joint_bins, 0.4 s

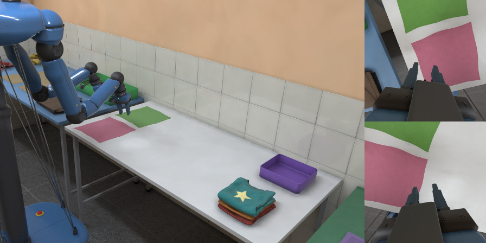R joints -9 12 107 0 -105 -19, 537 -140 150, 24 4 -97, 47 -88 8, 37. L joints -15 13 105 -1 -104 -13, 535 97 149, 24 -4 -97, -46 -89 -7, 36. Torso joints 708. Base. Camera -637 -1684 953, 67 62 -40, 69 -72 5

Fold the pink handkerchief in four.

115 141 100 122 138 85 93 141 135 109 126 135 63 88 128 128 128 128
